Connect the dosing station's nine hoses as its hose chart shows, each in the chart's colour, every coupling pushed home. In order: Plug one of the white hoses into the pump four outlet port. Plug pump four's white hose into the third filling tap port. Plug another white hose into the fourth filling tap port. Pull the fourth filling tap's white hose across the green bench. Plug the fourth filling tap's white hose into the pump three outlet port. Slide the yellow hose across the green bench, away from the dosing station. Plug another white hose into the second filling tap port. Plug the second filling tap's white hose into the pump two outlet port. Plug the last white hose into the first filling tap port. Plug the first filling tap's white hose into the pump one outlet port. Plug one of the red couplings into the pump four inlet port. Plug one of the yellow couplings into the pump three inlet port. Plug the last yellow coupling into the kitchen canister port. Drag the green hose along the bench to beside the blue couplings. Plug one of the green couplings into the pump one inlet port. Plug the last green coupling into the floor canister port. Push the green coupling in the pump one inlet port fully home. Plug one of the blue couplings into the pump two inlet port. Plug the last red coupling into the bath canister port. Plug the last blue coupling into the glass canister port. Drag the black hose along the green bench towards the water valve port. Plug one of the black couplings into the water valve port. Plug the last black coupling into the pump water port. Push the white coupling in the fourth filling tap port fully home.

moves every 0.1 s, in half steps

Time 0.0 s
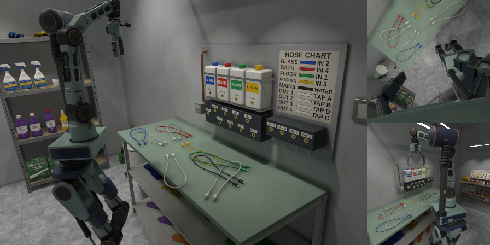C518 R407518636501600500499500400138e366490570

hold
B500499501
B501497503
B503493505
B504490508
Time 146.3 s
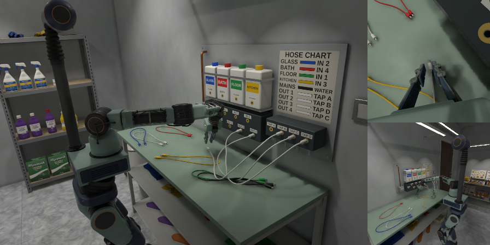C518 R533655620487587548596500526023e496577514

R498518504502504500500
R496536508502508502500
R496542506
R498540502500502500500
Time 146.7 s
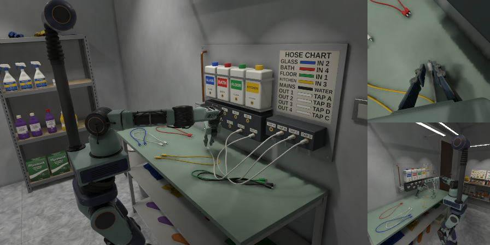C518 R532662622488586549597501523023e496580514

R500532500
R500524500e500520502
R502514500
hold
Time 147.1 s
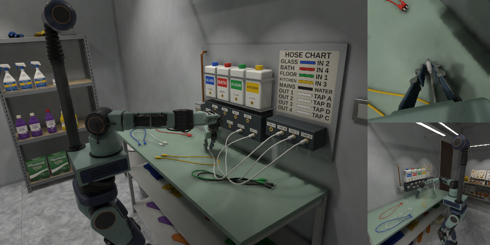C518 R532667622488586549597501523023e496584515

hold
R498498500500502500492
hold
R500500500
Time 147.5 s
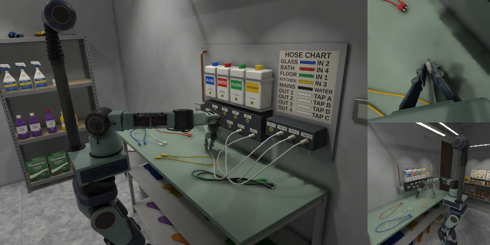C518 R532667622489586549598500522016e496584514

hold
R500502500
R500514500
R500524500
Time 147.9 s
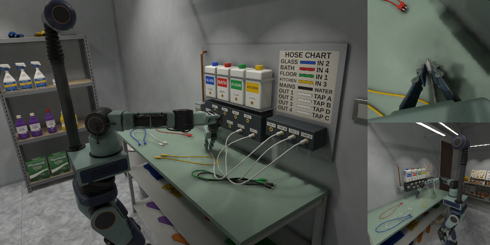C518 R532668621489586549598500522016e496584515

R500520500
R500514500
R500514500498500500492
R500514500498500500492
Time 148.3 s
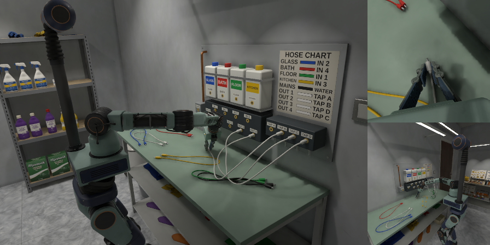C518 R532669621489586550598500522016e496585515

R500514500498498500492
hold
hold
hold
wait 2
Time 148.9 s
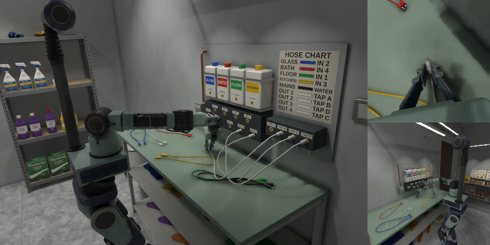C518 R533669621489586549597500522015e496585515

R500490500498504500500
R504468500498508500500
R508452500500516500500
R508452500500524502500e499462484
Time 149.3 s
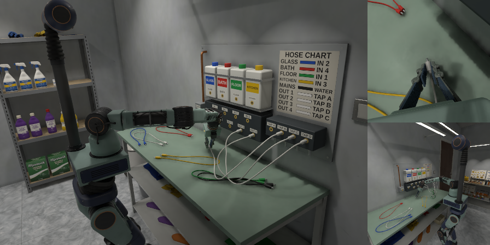C518 R533663621492587549599500516015e496579513

R512452499500532502500
R518450497500536500500
R520450493500536500500
R520450493500536500500
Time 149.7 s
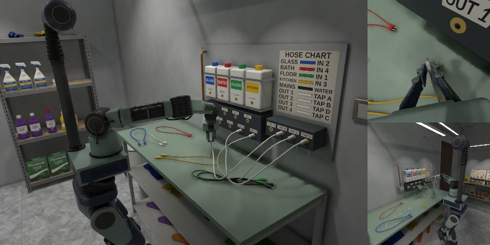C518 R536654621503587550600500493015e495567510

R520452493500536500500
R520452491498536500500e484438501
R519452487498536502500e482440503
R519454485500536502500e480438507
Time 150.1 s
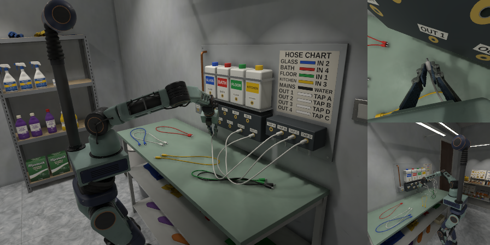C518 R541641618518587546593500463015e492553511

R519454483500536500500e476436509
R519454479498536500500e475438511
R517456475498536500500e473442511
R515458473498538500500
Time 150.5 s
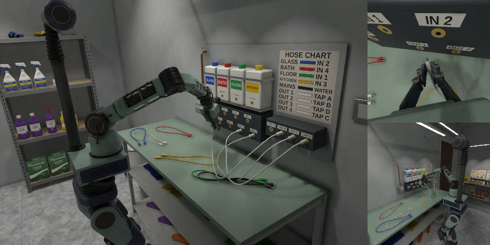C518 R545631614530587540579500439015e487539513

R512458469498538500500
R508460468500536502500
R506468466500532502500
R506476464498530500500
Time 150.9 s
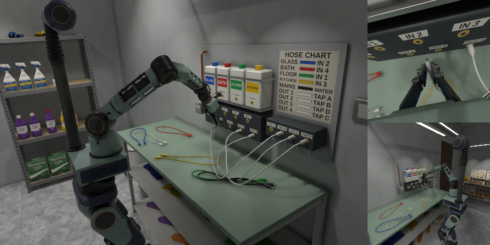C518 R548623606539587530560501420015e480528515

R510488463498520500500e486480493
R514504463500510500500
R519522477
R518528497
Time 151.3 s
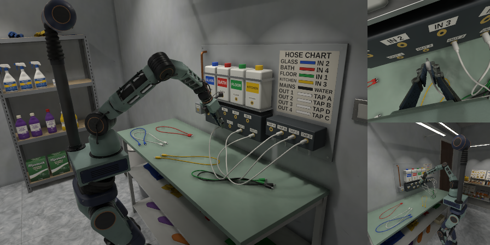C518 R551623599542587526552500414015e479526514

R510520505
hold
hold
hold
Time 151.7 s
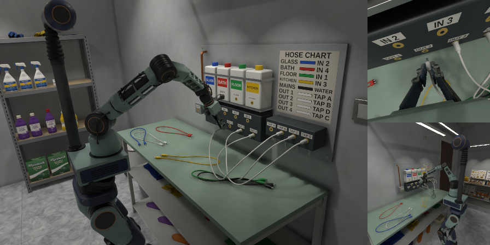C518 R552626600542587526552500414015e480528515

R514496507498500500500
R527492515498500498500
R525494515
R518498509
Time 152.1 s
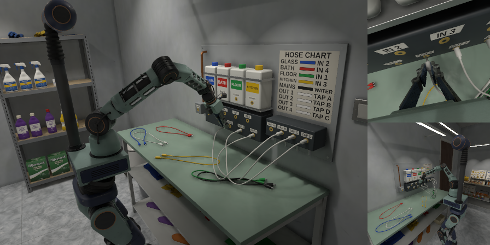C518 R556625602543587525552499414015e481530517

R514500509
R514500509
R518498509
R523498513
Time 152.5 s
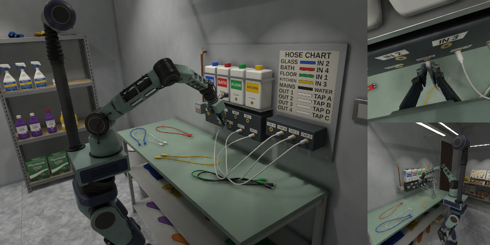C518 R558625604542587525552499414015e483533519

R523498513
R523498513
R523500511504500492500e504508500
R518500509506500492500e502504496
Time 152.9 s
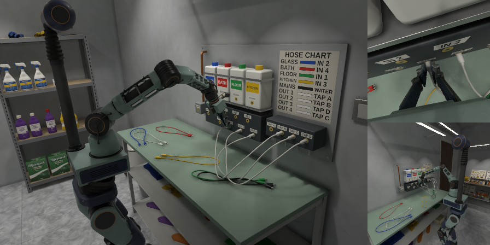C518 R559625605543587524552499414015e484534520

R518500509507500490500
hold
R521498511502500496500
R518496509500500500500
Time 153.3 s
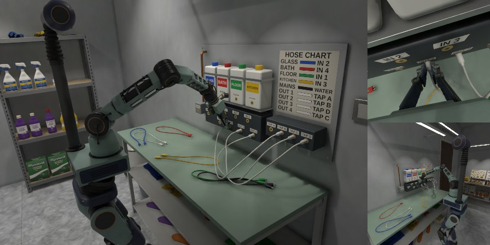C518 R559625605544586526552499414015e483534519

R508496504500500500500
R498496498500500500500
R496496496
hold
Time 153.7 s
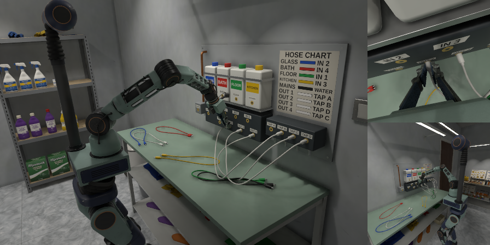C518 R559625605543587525552499414015e483533519

hold
R496496496500500500510
R496496496500500500508
hold
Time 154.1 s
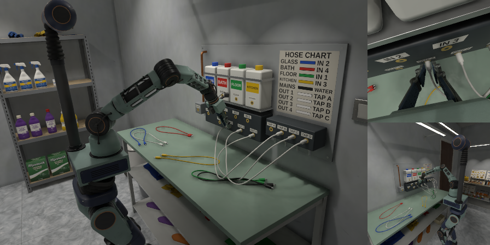C518 R559624604543587525552499414025e483533518

hold
R490492501
R470472498
R452462504500504504500
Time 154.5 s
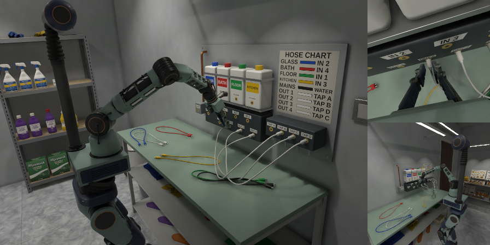C518 R556622604543587525552499414023e481530518

R445470515497512510500
R439488531493518516500e490490539
R434498541489522519500e497502554
R428504544489526523500
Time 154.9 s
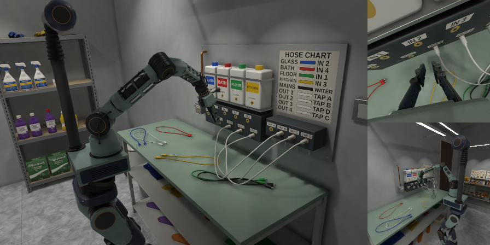C518 R543618610537592516541500409023e478526525

R426508548491528522500
R424514550493530520500
R421518552495530520500
R418520550495530518500e497522558
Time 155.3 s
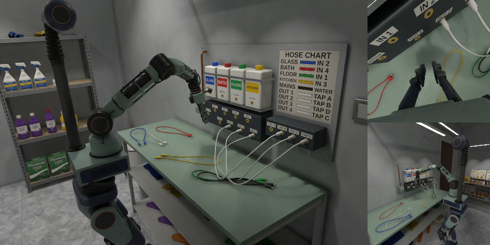C518 R526620621524597505519500402023e476529539

R416522550497532516500
R413526552499532514500
R412528550500532508500
R412528548500534504500
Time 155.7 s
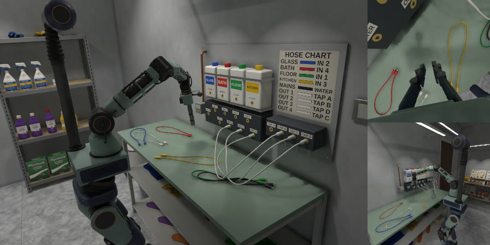C518 R507626632515599499494500400023e474532552

R412530546500534500500e475508551
R412532544500532496500
R412534542498532492500
R412534540495534488500
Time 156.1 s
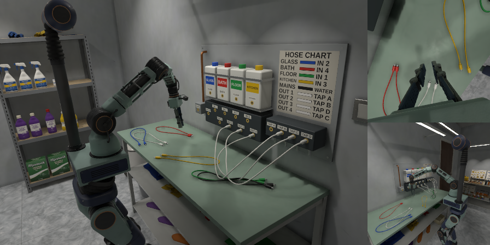C518 R488633642517598494470500405023e466533564

R414534536493532484500
R418536532491530482500e444528573
R421536530491530482500e444540573
R425538528489528481500e436548575
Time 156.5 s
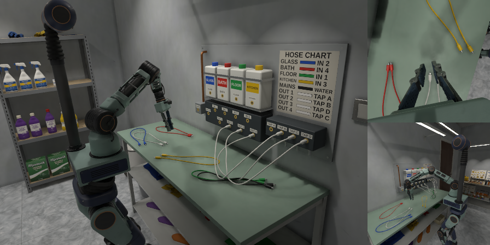C518 R470641650526595483448499415023e454539581

R427540524487528481500
R435540519487526483500
R447542515487522485500
R459540512489516489500
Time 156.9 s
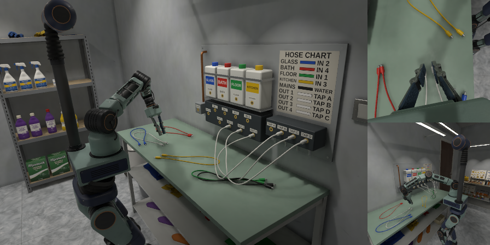C518 R456649654534588468432500427023e439553596

R472538507496508494500
R488528503500502498500
R498512500
R500502502
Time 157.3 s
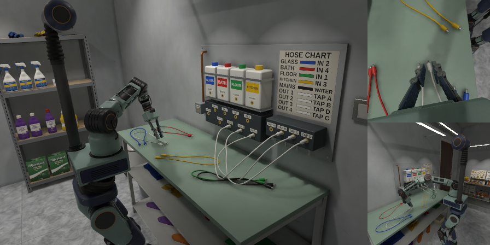C518 R452655655535587465429500429023e434560599

R500500500500500500500
R500500500
hold
R502510498500498500500
R506528496500494500500
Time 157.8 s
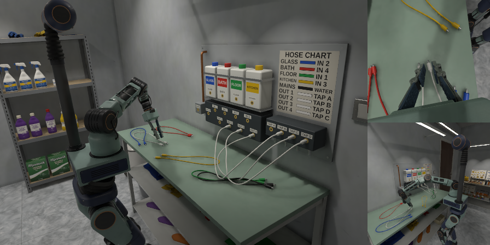C518 R452656655535587465429500429023e434560600

R508540496500492500500
R506540498500494500500
R502534500
R500526500e504518502
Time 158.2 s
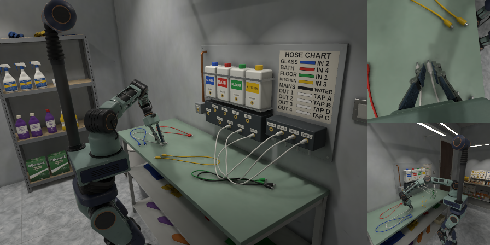C518 R453664655537587466432500426023e434564600

R500518500e506514500
hold
hold
R500500500500500500492
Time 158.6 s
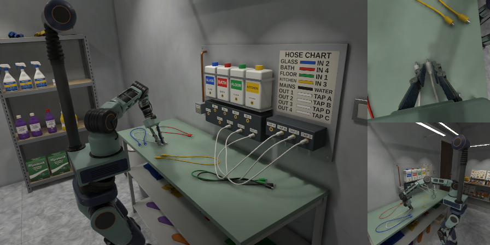C518 R453666655537587466432500426023e435566600

hold
hold
hold
R500502500
R500512500
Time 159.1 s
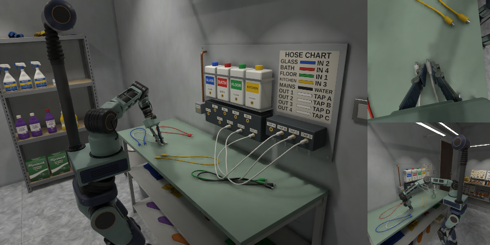C518 R453666655537587466432500426016e435566600

R500524500
R500522500
R500516500500500500492
R500516500500500500492
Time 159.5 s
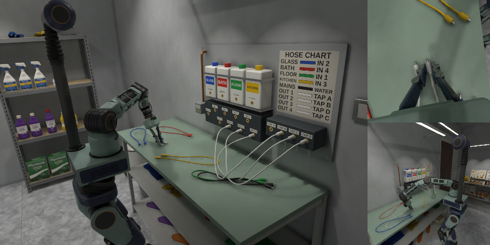C518 R453668655537586466432500426015e434567601

R500516500500498502492
hold
hold
R500516500500500500500
hold
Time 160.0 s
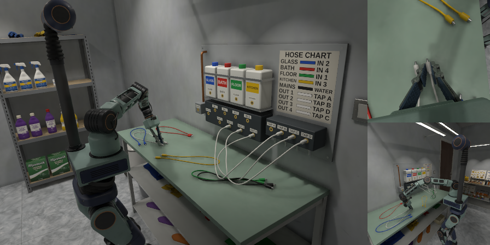C518 R453668655537586466433500426015e434567601

hold
R510492498
R526468493500500502500
R557456483
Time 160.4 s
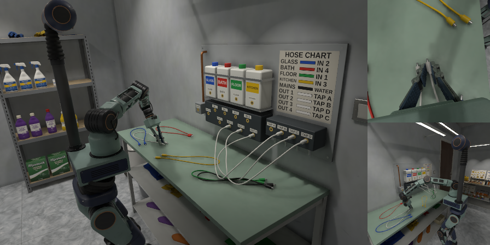C518 R456665654537587466433500426015e436564599

R581460476502500502500
R595472471e558468465
R596474467500498502500
R596472463
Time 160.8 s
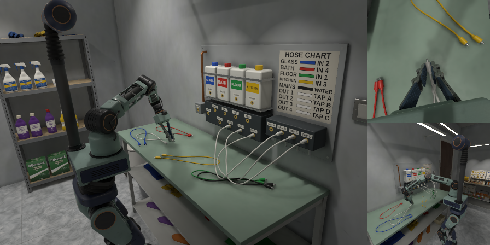C518 R475658648536587467433500425015e448556592

R590466459500496500500
R580454456500494500500
R570438452500492498500e535440446
R558424455500490500500
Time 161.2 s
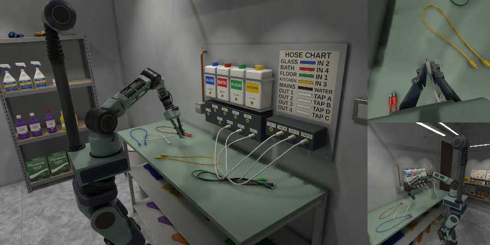C518 R491650639537587469436500423015e457545582

R548416460500486500500
R544412464500484500500
R540410464498482500500
R538410462498482500500e503438438
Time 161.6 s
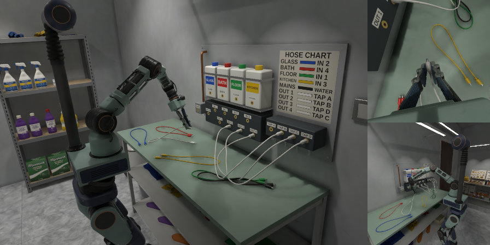C518 R503629629541588475447500415015e459530569

R536410458498480500500e501438432
R538414452500478500500e494440428
R539418448500478500500
R539424440500478500500
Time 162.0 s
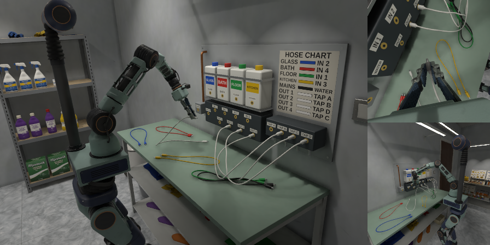C518 R510612620545587481460501408015e457516553

R539432430498478500500
R536438422498478500500
R532442420500480500500
R532446418500480500500e460456422
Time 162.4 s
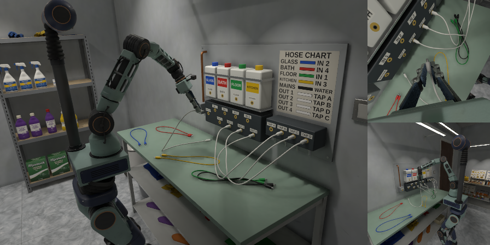C518 R519595602548587490478500402015e450504535

R532450414500478500500e456462424
R534456410498478500500
R534460410498478500500
R535466408500476502500
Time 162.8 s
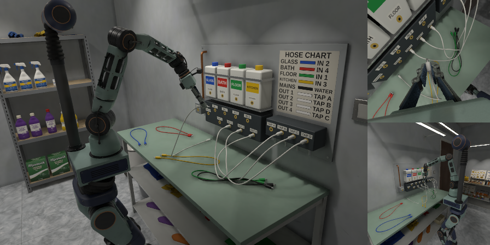C518 R526585583549587497495500400015e438496521

R541474406500476502500
R547484408500476500500
R554492411498476500500
R558496415498476500500e514506453
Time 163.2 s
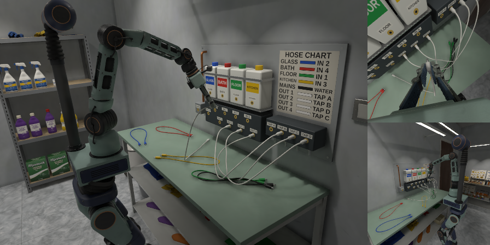C518 R536581562548588507513500401015e432494512

R562498415500476498500e527514443
R566500415500476498500
R568498418500476500500
R572500424500478500500
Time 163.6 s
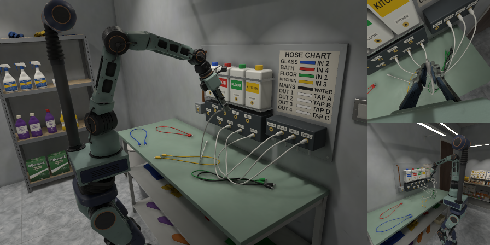C518 R550581544546588515531500405015e440498499

R576502428500478498500
R583510440500478498500
R588524456500482498500
R589546478500486498500
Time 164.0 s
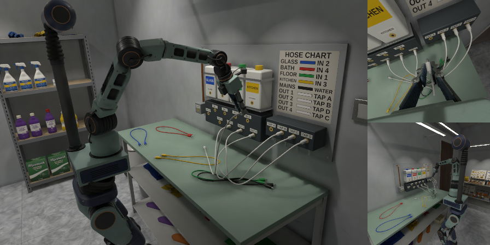C518 R568584531542588523546501411015e456510487

R584560496498490498500e582574490
R575564510498494498500e574570504
R565564517
R551560521500498496500
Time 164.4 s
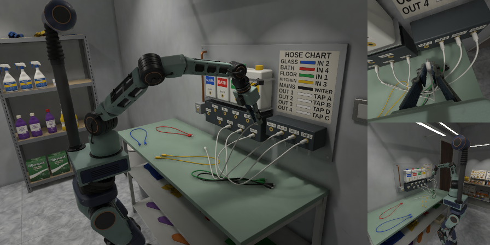C518 R584598531541588525551500414015e472526487

R541554522
R531542520
R521532517
R510518509
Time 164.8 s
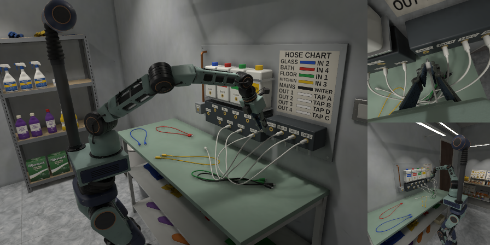C518 R591608535542587525552500414015e480534491

hold
hold
hold
R500500500
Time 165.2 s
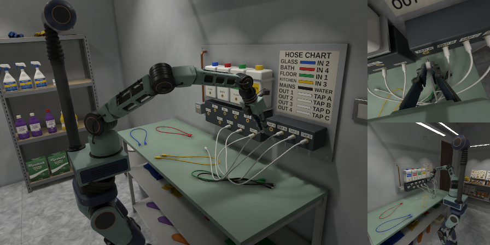C518 R592608535542587525552499414015e480534491

R506500502500500502500
R516500507
R523502511
R519502511
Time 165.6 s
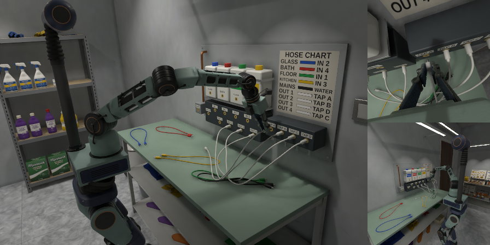C518 R595609537541588525552500414015e483537494

R514498509
R512500507
R510500505
R508498504
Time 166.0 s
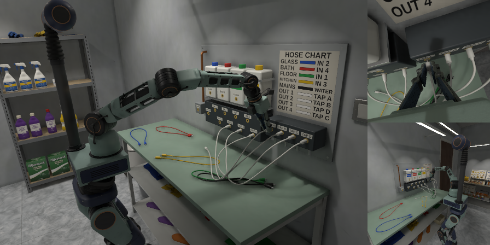C518 R597609538541588525552500414015e485540496

hold
hold
hold
R514498507498500500500
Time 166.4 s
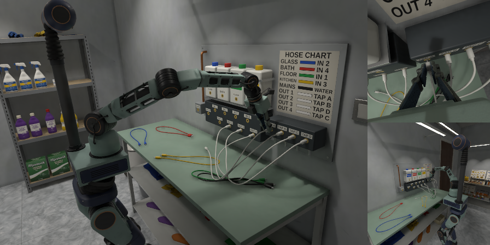C518 R597609538541588524552500414015e485540497

R523498511498500502500
R523498513
R523500511
R523500513504502492500
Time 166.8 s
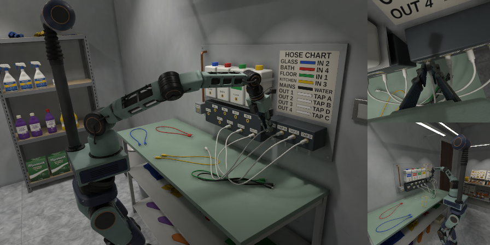C518 R598608539537590523552500415015e488544501

R523502513505502490500
R523502513505502488500
R516500509505500490500
R518498509502500494500
